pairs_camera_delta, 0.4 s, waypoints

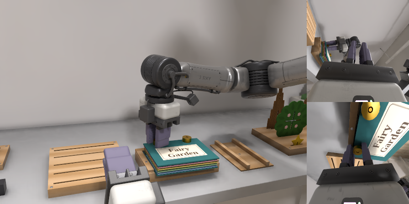R 11 94 672, -4 96 28, 65 24 -72, 23. L -57 90 420, -29 -66 70, 18 -75 -64, 13. Base. Camera 343, 4 -96 -28

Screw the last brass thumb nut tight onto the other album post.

R: position x=-1 y=+0 z=+1 rotation rx=+0.2 ry=+0.2 rz=+0.2 grip=+27 | L: position x=+0 y=+0 z=+0 | base forward=+0 left=+0 turn_left=+0.0
